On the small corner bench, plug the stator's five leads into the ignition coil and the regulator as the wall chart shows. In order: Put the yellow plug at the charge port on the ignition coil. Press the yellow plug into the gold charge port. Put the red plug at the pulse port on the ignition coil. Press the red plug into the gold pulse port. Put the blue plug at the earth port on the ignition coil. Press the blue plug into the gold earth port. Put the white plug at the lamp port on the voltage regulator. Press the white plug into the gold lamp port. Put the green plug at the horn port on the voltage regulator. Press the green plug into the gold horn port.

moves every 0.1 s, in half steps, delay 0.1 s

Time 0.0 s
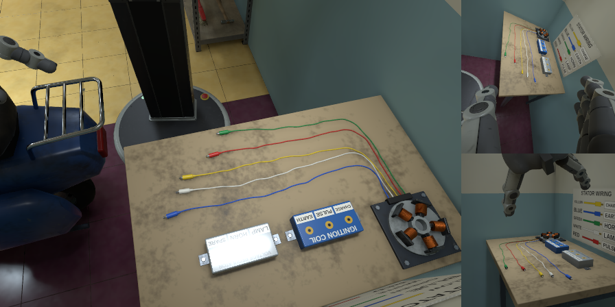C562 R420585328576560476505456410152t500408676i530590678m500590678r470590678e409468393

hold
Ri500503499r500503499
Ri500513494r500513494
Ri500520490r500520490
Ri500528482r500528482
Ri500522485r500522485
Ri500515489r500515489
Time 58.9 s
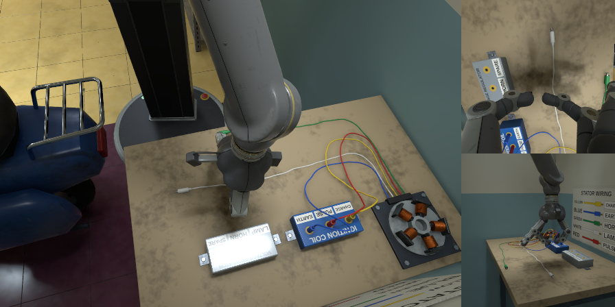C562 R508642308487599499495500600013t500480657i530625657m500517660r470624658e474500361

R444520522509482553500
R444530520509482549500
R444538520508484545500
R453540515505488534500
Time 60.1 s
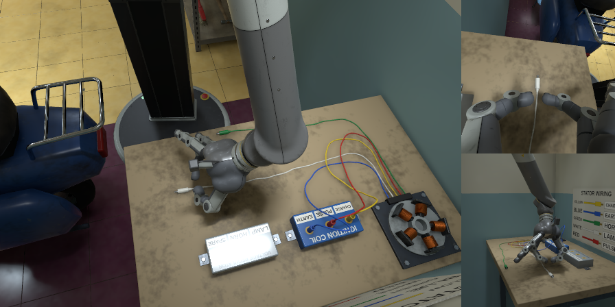C562 R485655314441581501479484596013t500480657i530625657m500517660r470624658e495519363

R466536499
R478534500500498500500
R488526499
R496514500
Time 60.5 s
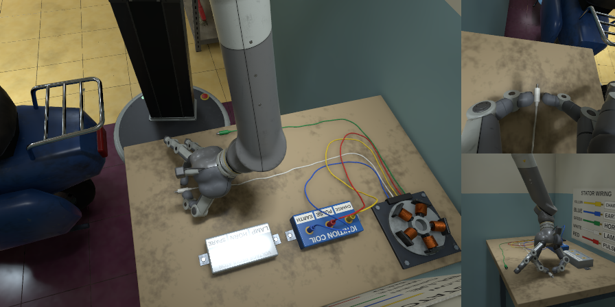C562 R479662313441581500478484596013t500480657i530625657m500517660r470624658e493523361

hold
Rt500500501
Rt500503501m500496500
Rt500504501m500495500
Rt500504501m500495500
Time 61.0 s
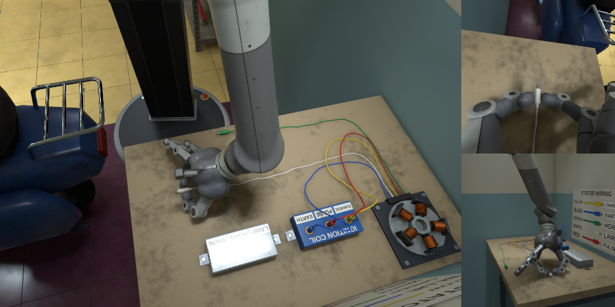C562 R479663313441581500478484596012t500481657i530625657m500516660r470624658e493524360

Rt500504501m500495500
Rt500503500m500495500
Rt500502498i500498501m500493496r500500499
Rt500510493i500494505m500481487r500497502
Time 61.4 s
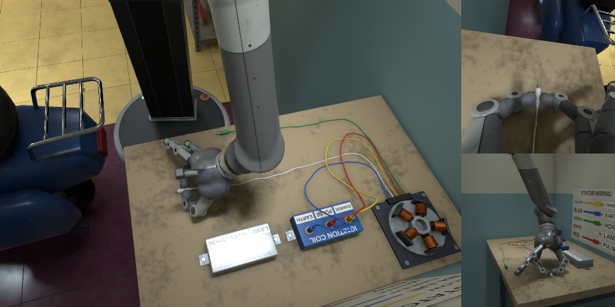C562 R479663313441581500478484596004t500485658i530625657m500512661r470624658e493524360

Rt500517487i500493506m500471477r500494505
Rt500520486i500492506m500469475r500493506
Rt500521486i500492506m500467474r500494505
Ri500492506r500495504
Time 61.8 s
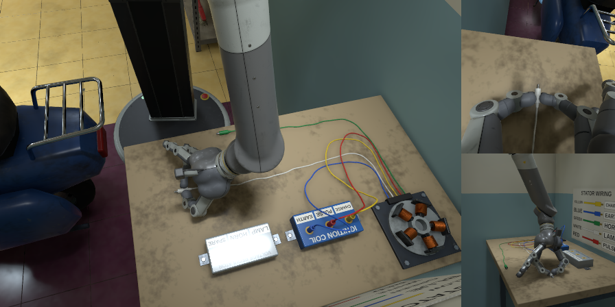C562 R479663313441581500478484596004t500485658i530618662m500512661r470615665e493524360

Ri500492505r500495503
Ri500492505r500496503
R498500500t500521485i500492505
R500490500i500492505r500494504
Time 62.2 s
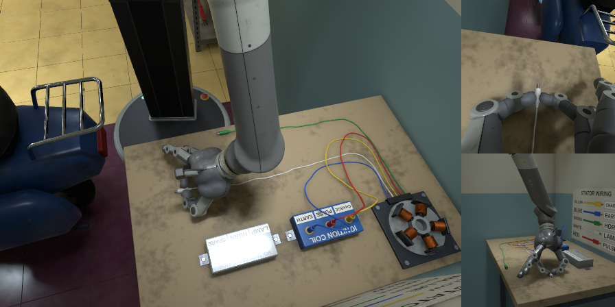C562 R479663314441581500478484596004t500485658i530608669m500512661r470611668e493524360

R500478498i500492505r500497502
R504462496497502494500t500518488i500491504m500470478r500497502
R509450493496506484500t500515490i500491504m500475482r500496503
R517442486493512471500t500512493i500492503m500479487
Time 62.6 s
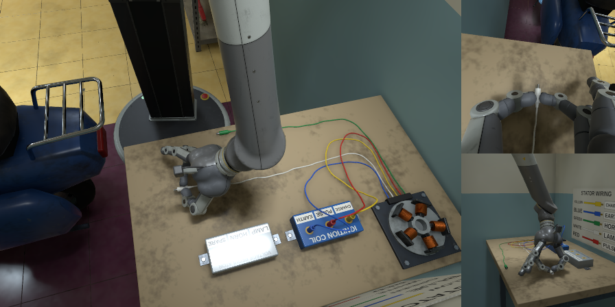C562 R479659313443582500478485596004t500485658i530599675m500512661r470607671e492520361

R522440482492516461500t500511493i500494502m500481488r500498501
R528442477492518455500i500498501r500502498
R532450475491518453500t500514491i500501500m500478485r500505497
R533460473491518453500t500516490i500503499m500475482r500506496
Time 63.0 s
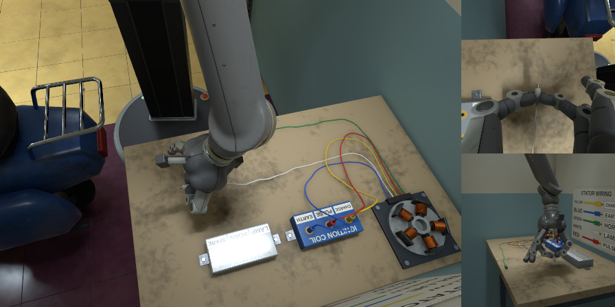C562 R485646309467594499486496599004t500485658i530591678m500512661r470601674e477502361

R535468472491518453500t500518488m500472479e415466496
R537472470491518453500t500519486i500502499m500469476r500504497e415476494
R539476470491518453500t500521485m500467473
R539480468491518453500
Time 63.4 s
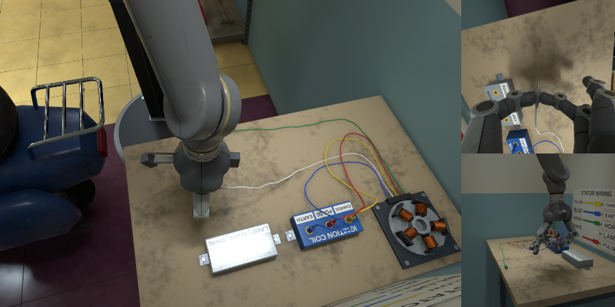C562 R494639303500600495500505600004t500485658i530594677m500512661r470603674e459494360

R539484468491518451500
R541490468491518451500
R543492466491518451500e379556472
R545498465489518451500e375576472
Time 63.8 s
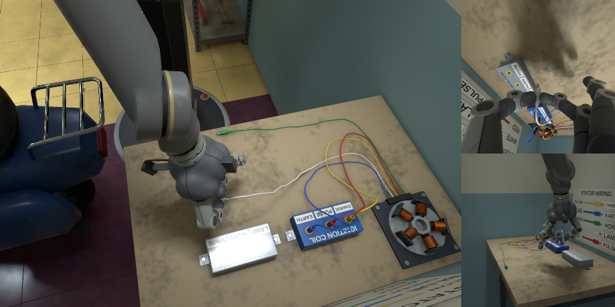C562 R503635296533593486517509598004t500485658i530594676m500512661r470602674e438496356

R547504463489518451500e381598474
R547510465489516453500e391616477
R547514465490516457500
R545524467492514461500
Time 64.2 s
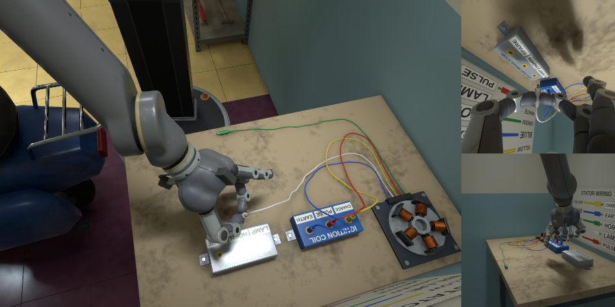C562 R514635288560576474532507594004t500485658i530594676m500512661r470602674e415515350

R541534472492512465500
R536540476493510473500
R526538483496506484500
R517530492
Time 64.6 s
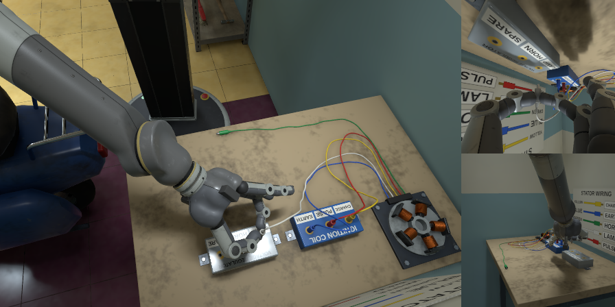C562 R523641282573558464542502591004t500485658i530594676m500512661r470602674e404543348

R508516497t500520486m500468475
Rt500517488i500497501m500472479r500504497
Rt500514491i500493503m500477484r500502499
Rt500511493m500482488
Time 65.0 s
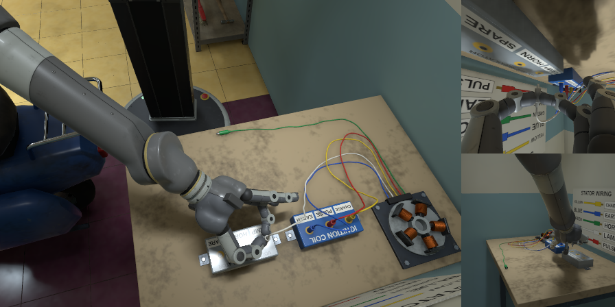C562 R526645281574556464543502590004t500485658i530594676m500512661r470602674e404550348

Rt500510494i500499501m500483489r500505497
Ri500503499r500505497
R500504500
R500514502502502498500i500503498r500503498
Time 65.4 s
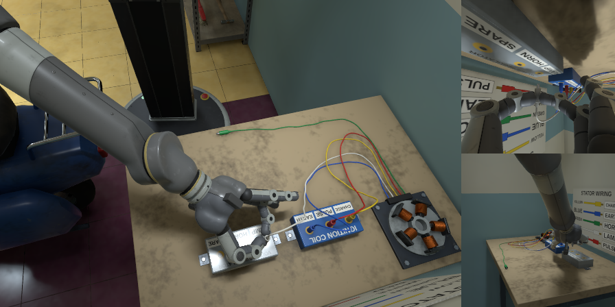C562 R526645281574556464543502590004t500485658i530590678m500512661r470604673e404550348

R500522502502504498500
R498520500
R500514500
R500510500
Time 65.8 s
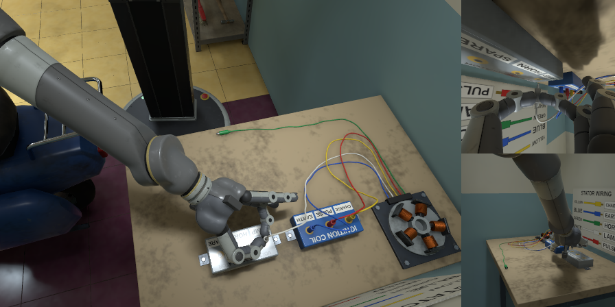C562 R526649281574556463544501590004t500484658i530593677m500512661r470605672e404554348

R500508500
R500506500
R500504500i500501500r500503498
hold
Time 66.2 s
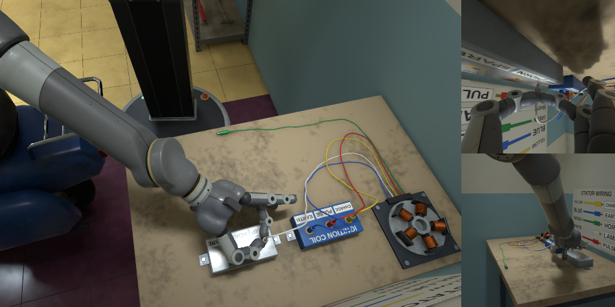C562 R526650281574555463544501590004t500484658i530593677m500512661r470605672e404556348

R500504500
hold
R500504500t500513492m500479486
R498504500t500515491i500501500m500476484
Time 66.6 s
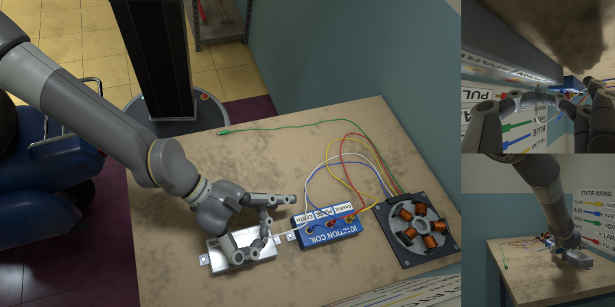C562 R526651281574555463544501590004t500484658i530594676m500512661r470605672e404556348

R498506502t500517489m500474481
Rt500519487m500471478
R500508500502500500500t500521486m500468475
R500510500t500521485i500499500m500467474
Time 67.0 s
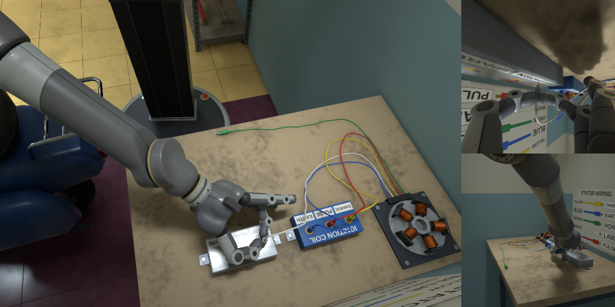C562 R525651281574555462545501590004t500485658i530595676m500512661r470605672e404556348

hold
R498512502
hold
hold
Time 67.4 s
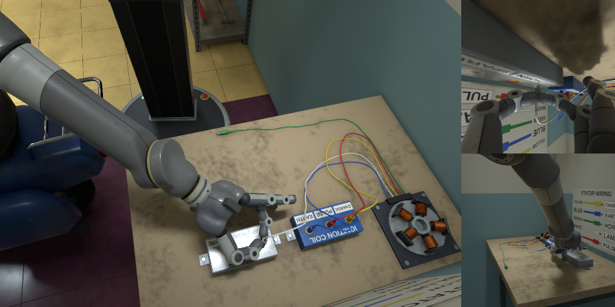C562 R525651281575555463545500590004t500485658i530594676m500512661r470605672e404557348

hold
hold
R502506500
R504502500t500517489m500474481
Rt500506497m500490495r500501500
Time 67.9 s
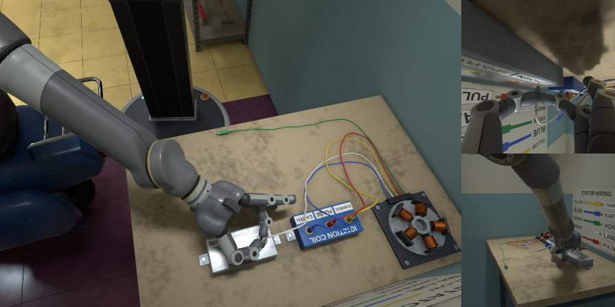C562 R526651281575555463545500590004t500485658i530594676m500512661r470605672e404557348

Rt500499500m500501500
Rt500498500m500502500
Rt500496500m500504500r500500501
Rt500495500m500505500
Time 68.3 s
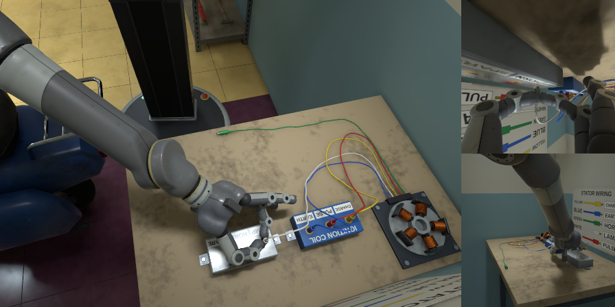C562 R526652281574556463544500590005t500484658i530594676m500513661r470605672e405557348

Rt500495500i500514492m500506500r500509494
Ri500520489r500513491
Ri500520488m500503499r500511492
Rt500500499i500514491
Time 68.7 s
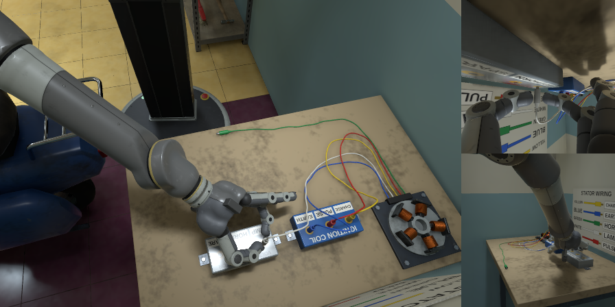C562 R526652281574556463544500590016t500479658i530609669m500518661r470613667e405557348

R500496500i500512491r500505496
R502488498i500509493r500505496
R504478498i500506495r500505496
R508480497r500505496
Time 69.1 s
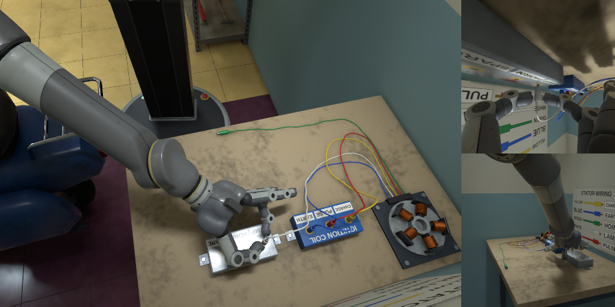C562 R526650280574556463545500590017t500479657i530622659m500519660r470618663e405556348

R510490497r500505495
Ri500501499r500505496
R502500498
Rt500504500m500496500
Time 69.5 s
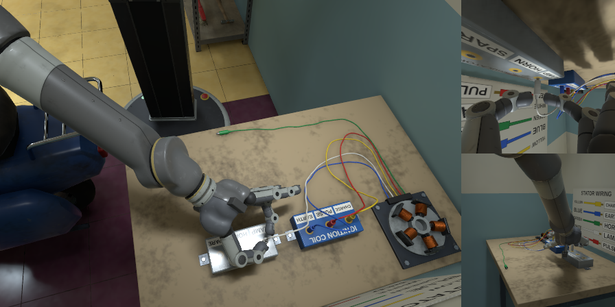C562 R528648280574556463544500590017t500479657i530624657m500519660r470622660e406553347

Rt500505500m500495500
hold
Rt500504500m500495500
Rm500495500
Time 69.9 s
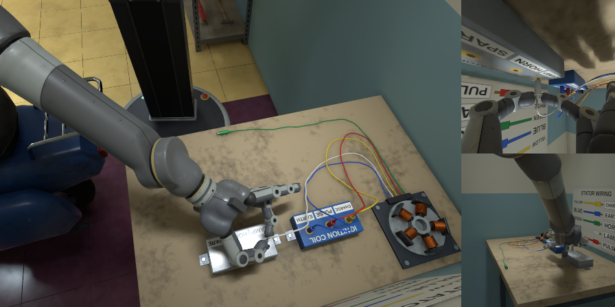C562 R528648280574556463544500590008t500483657i530625657m500515660r470625657e406553347

Rt500503500m500495500
Rt500501500m500495500
Rt500502498i500499501m500495497r500499501
R500500500t500509494i500494505m500485490r500495504
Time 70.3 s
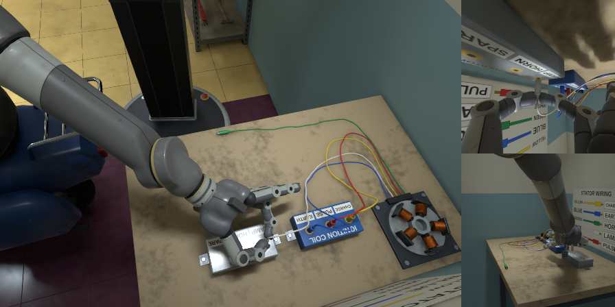C562 R528648280574556463544500590003t500484658i530625657m500511661r470625657e406553347

Rt500516490i500493506m500476482r500493506
Rt500519488i500492506m500471478r500493506
R500502500t500519487i500492506r500492506
R498508500t500519487i500492506m500470477r500492506
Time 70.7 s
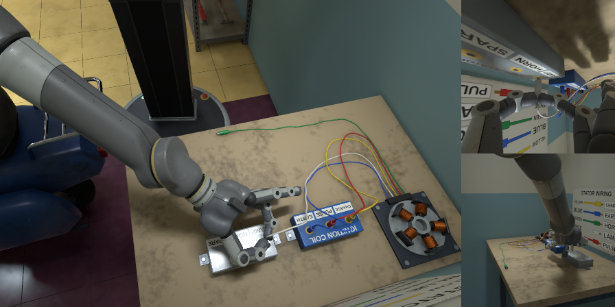C562 R528648280575555463544500590000t500487657i530617663m500509659r470618663e406553347

R496512502t500520487i500492505m500469476r500492506
R496516502i500492505r500492505
R498520502i500492505r500492505
R498522502i500492505r500494504
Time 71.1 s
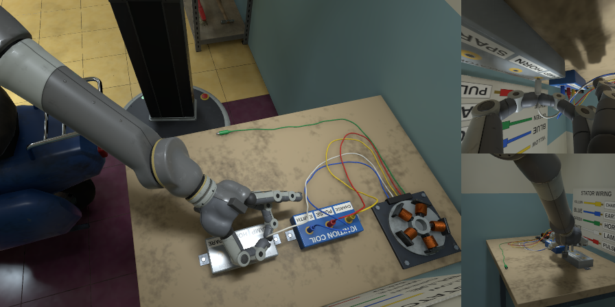C562 R528648280575555463545500590000t500487656i530607669m500509659r470608670e406554347

R496524502i500492505r500493504
R496526502i500492504m500469477r500495503
R498522502r500498501
Rr500498501
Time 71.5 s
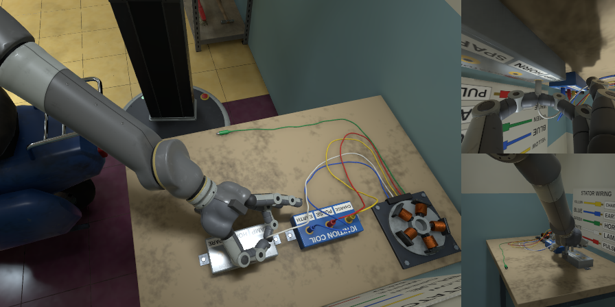C562 R528649279575555463545500590000t500487656i530598675m500509659r470601674e407556347

Ri500497501
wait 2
R496512504
R496506504
R496502502
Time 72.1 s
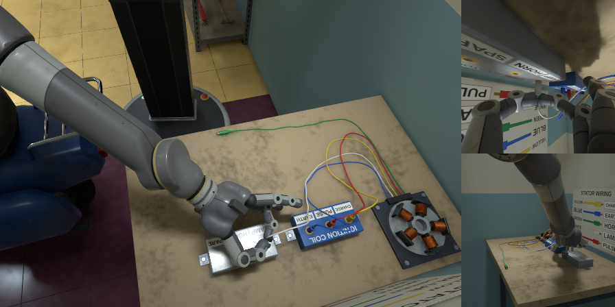C562 R528649279574555463545500590000t500487656i530594676m500509659r470600675e407555347

R496498502
hold
Ri500501500r500499500
Rt500514491i500508496m500477484r500506497
Rt500503497i500517491m500494495r500515491
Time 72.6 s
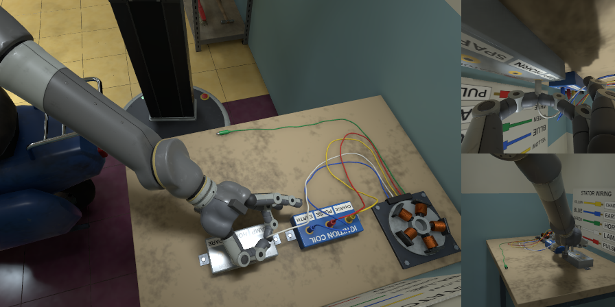C562 R528649280575555463545500590000t500487657i530595676m500509659r470599675e407555347

Rt500495500i500522487m500507500r500516490
Rt500493501i500520487m500509501r500519485
Ri500515488m500509501
Rm500505501
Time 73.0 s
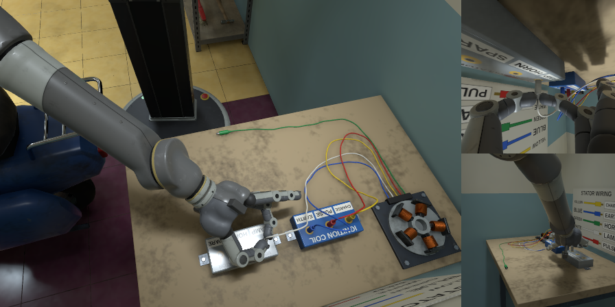C562 R528649280575555463545500590006t500484657i530616664m500513659r470616665e406555347

Rt500499500m500501500
hold
Rm500499500
hold
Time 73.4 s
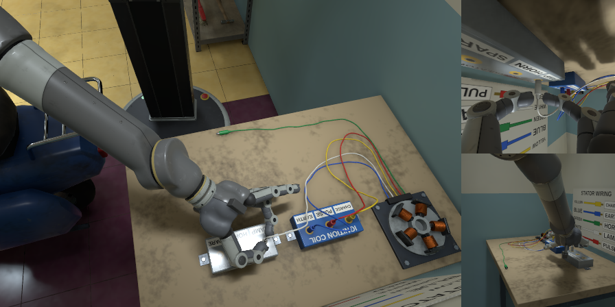C562 R528649280574556463544500590014t500481657i530624657m500518660r470624657e406554347

hold
R489492509
R478482518
R469474531500498504500
R470474547503494510500
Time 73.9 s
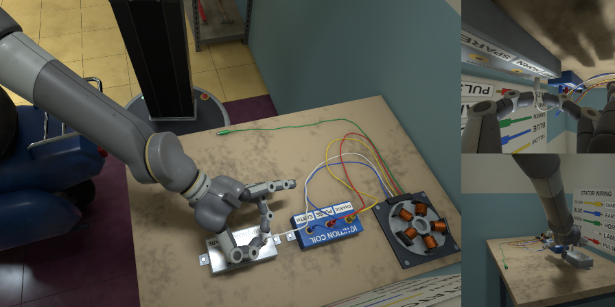C562 R524646283574556463545500590013t500481657i530624657m500517660r470624657e404552348

R477476553504492520500
R483482556507490527500
R487486556507488531500
R490488557508484535500
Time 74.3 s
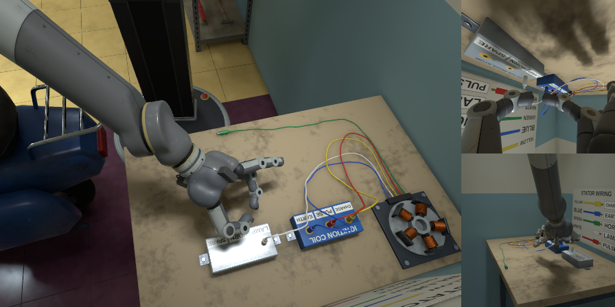C562 R519642294567568469538504592013t500481657i530624657m500517660r470624657e408530348

R492490561510484539500
R496492565510484543500
R500492564511482547500e649400540
R500494564511480549500e643424544
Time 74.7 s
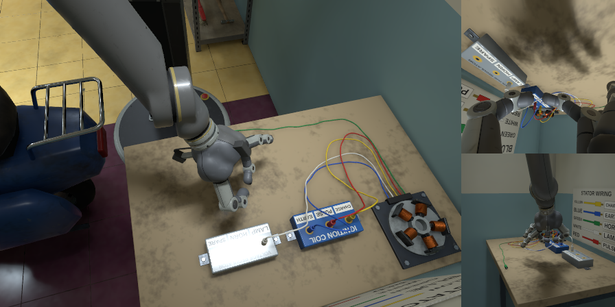C562 R517641308547586481525508597013t500481657i530624657m500517660r470624657e432504352

R498498560511482549500e637444549
R502498560511482549500e629464550
R506500562509482549500e621480546
R504502562509482549500e613494543
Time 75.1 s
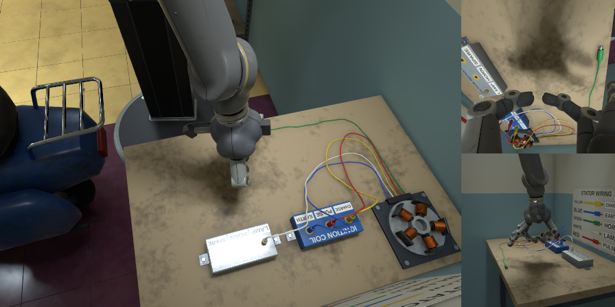C562 R516641322516598493508506600013t500481657i530624657m500517660r470624657e459491362

R504506564511482549500e606508540
R506508566511482549500
R505512568509480549500
R505514570509480549500
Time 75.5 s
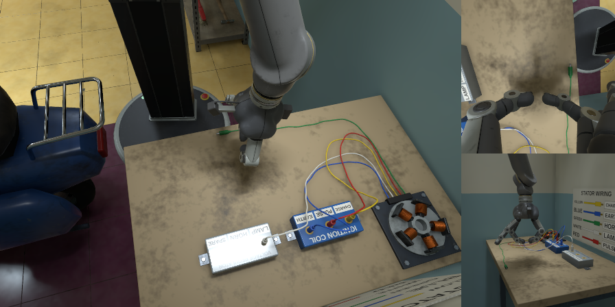C562 R515642336481598499493499600013t500481657i530624657m500517660r470624657e481492371

R505518574509482549500
R503528572508484545500
R499536568508484539500
R495540553507488527500
